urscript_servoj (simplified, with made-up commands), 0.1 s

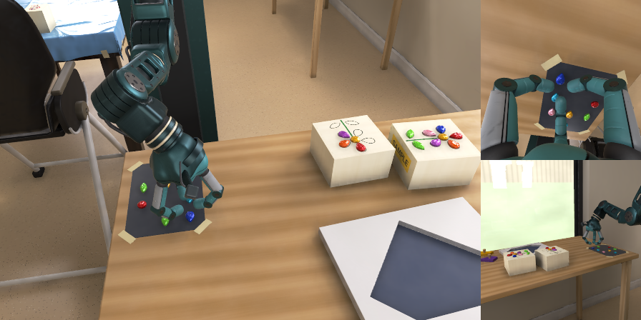R joints 17 24 79 40 -95 105, 526 -61 789, 0 0 -100, -43 -90 0, 25, tips 0 -21 137, 18 10 137, -18 10 137. Torso joints 655. Base. Camera 1018 -75 1299, -74 18 -64, 28 96 -5
servoj([0.2916, 0.4215, 1.3850, 0.6916, -1.6583, 1.8350])
rq_move(213)
set_thumb([0.000, -0.021, 0.137])
set_index([0.018, 0.010, 0.137])
set_middle([-0.018, 0.010, 0.137])
set_torso([0.655])
set_base([0.000, 0.000, 0.0000])

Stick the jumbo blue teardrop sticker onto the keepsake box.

servoj([0.2905, 0.4226, 1.3762, 0.6917, -1.6526, 1.8316])
set_middle([-0.018, 0.011, 0.137])
set_base([0.000, 0.000, -0.0001])
